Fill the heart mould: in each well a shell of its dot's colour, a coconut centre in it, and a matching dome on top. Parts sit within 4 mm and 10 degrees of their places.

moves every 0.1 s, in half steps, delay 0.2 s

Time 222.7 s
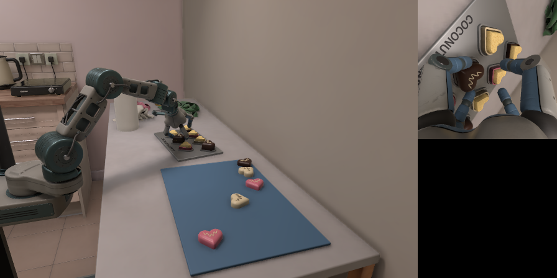C522 R464614573518576562583454533078t500448658i545500657m500545657r449500657e409541481

R500500500
hold
Rt500502500r503500500
R499500502t500500499r501500500
R497500503t500498500i502500500m500502500r498500500
Rt500496500i505500500m500505500r496500500
Rt500493500i511500500m500511500r493500500
Rt500493500i510500501m500510501r492500500
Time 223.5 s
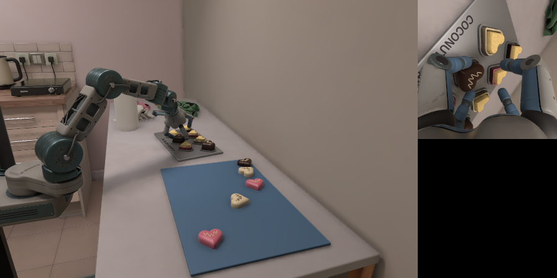C522 R463614573518576562583454533079t500447657i545500657m500545657r448500657e409541481

Rt500498500r497500500
Ri504500500m500504500
Rt500502500i502500500m500502500
R501496498r501500500
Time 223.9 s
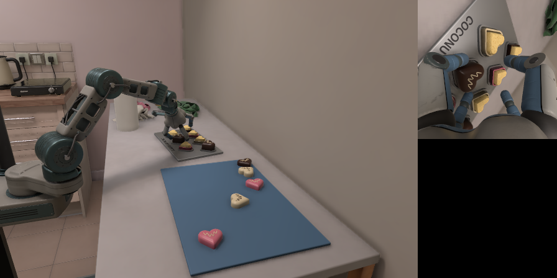C522 R463614574518576562583454533095t500440657i555500657m500555657r441500658e409541481

R501478496
R503458490500502500500
R508446462499504502500
R517448428497508503500t500497500i503500500m500503500r498500500
